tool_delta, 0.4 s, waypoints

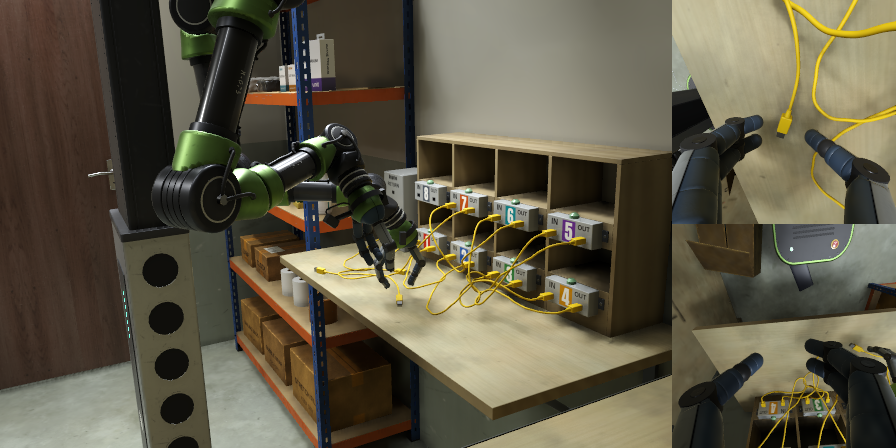R 72 342 1112, 24 96 11, -42 0 91, 46, tips 0 -31 145, 12 31 147, -12 32 146. L 132 484 1395, -4 100 1, 99 4 12, 45, tips 0 31 145, 12 -31 146, -12 -31 146. Base. Camera 1402, -1 23 97, 100 5 0

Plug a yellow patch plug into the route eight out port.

R500500500500500500501t500500500i500501500m500500500 L499502516501497502492t500496500i500504500m500504500 B500500500
